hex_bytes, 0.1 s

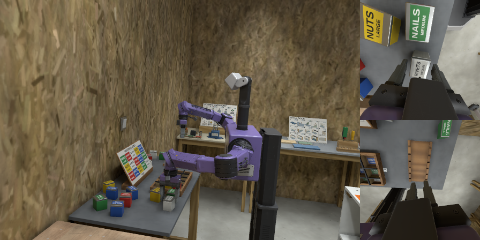R 40 461 2141, 0 100 0, -2 0 100, 20. L -20 628 1426, 0 100 0, 95 0 -30, 65. Base. Camera 682, 1 16 99, 100 -5 0

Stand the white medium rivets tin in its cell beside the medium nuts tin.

800800800800800800C8F8008008008008008009E8800800800
